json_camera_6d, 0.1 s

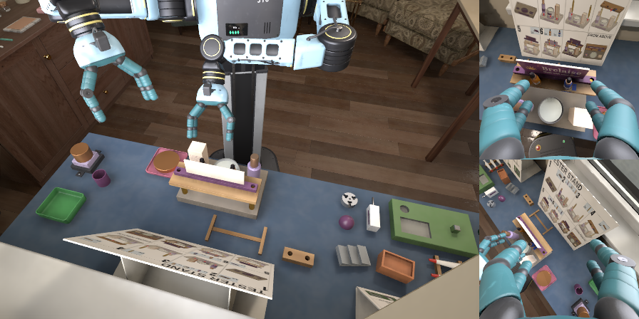R -234 -114 568, 29 86 42, -79 47 -40, 93, tips 19 -56 132, 19 53 132, -19 53 132, -19 -53 133. L -78 -70 771, -6 99 16, -99 -8 9, 90, tips 18 54 132, 19 -52 133, -19 -51 132, -19 51 132. Base. Camera 792, 0 -63 -77
{"right": {"position": [-0.234, -0.114, 0.568], "rotation": [0.543, 0.215, -0.811, -0.787, 0.466, -0.404], "gripper": 0.093, "thumb": [0.019, -0.056, 0.132], "index": [0.019, 0.053, 0.132], "middle": [-0.019, 0.053, 0.132], "ring": [-0.019, -0.053, 0.133]}, "left": {"position": [-0.078, -0.070, 0.771], "rotation": [-0.096, 0.150, -0.984, -0.993, -0.075, 0.086], "gripper": 0.090, "thumb": [0.018, 0.054, 0.132], "index": [0.019, -0.052, 0.133], "middle": [-0.019, -0.051, 0.132], "ring": [-0.019, 0.051, 0.132]}, "base": [0.000, 0.000, 0.000]}

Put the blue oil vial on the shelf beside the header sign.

{"right": {"position": [-0.196, -0.130, 0.541], "rotation": [0.434, 0.196, -0.879, -0.857, 0.390, -0.336], "gripper": 0.112, "thumb": [0.019, -0.066, 0.130], "index": [0.019, 0.067, 0.131], "middle": [-0.019, 0.066, 0.131], "ring": [-0.019, -0.065, 0.131]}, "left": {"position": [-0.037, -0.088, 0.753], "rotation": [-0.187, 0.156, -0.970, -0.972, -0.172, 0.160], "gripper": 0.112, "thumb": [0.018, 0.066, 0.131], "index": [0.019, -0.066, 0.132], "middle": [-0.019, -0.066, 0.132], "ring": [-0.019, 0.065, 0.131]}, "base": [0.000, 0.000, 0.000]}
